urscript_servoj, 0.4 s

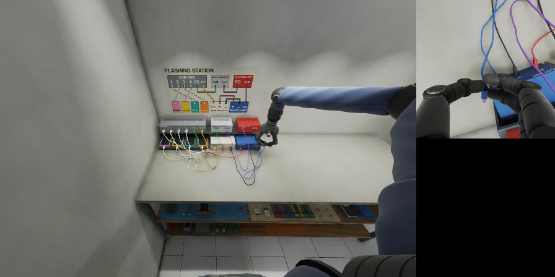R joints 99 56 -115 89 -73 5 67, 788 -514 99, 0 0 -100, 57 82 0, 0, tips 0 -14 158, 15 4 159, -15 13 160. Torso joints 758. Base. Camera 140 -21 763, 75 -11 -65, -15 -99 0
servoj([1.7363, 0.9747, -2.0092, 1.5540, -1.2709, 0.0934, 1.1759])
rq_move(255)
set_thumb([0.000, -0.014, 0.158])
set_index([0.015, 0.004, 0.159])
set_middle([-0.015, 0.013, 0.160])
set_torso([0.758])
set_base([0.000, 0.000, 0.0000])

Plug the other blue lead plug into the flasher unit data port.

servoj([1.6923, 0.8752, -1.9873, 1.4133, -1.2582, 0.1236, 1.2346])
rq_move(254)
set_thumb([0.000, -0.005, 0.153])
set_index([0.015, -0.002, 0.156])
set_middle([-0.015, 0.005, 0.156])
set_torso([0.760])
set_base([0.000, 0.000, 0.0001])
